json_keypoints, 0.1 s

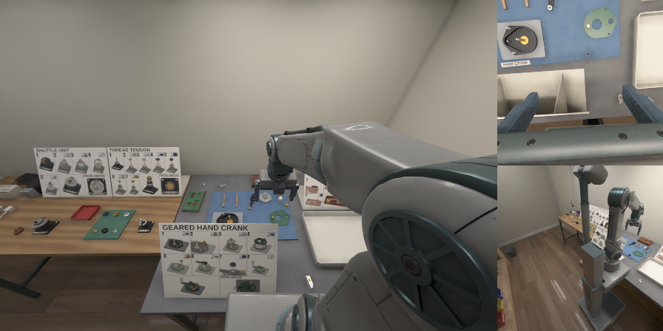R 398 69 335, 11 -1 -99, 3 -100 1, 110. Base. Camera 9 152 787, 78 1 -62, 2 -100 0
{"arm": {"points": [385.7, 69.7, 454.3, 396.5, 134.0, 334.4, 400.2, 4.1, 335.5]}, "base": [0.0, 0.0, 0.000]}

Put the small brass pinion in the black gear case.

{"arm": {"points": [387.6, 73.8, 454.1, 399.3, 139.1, 334.9, 403.0, 9.2, 334.9]}, "base": [-0.1, 0.0, 0.000]}
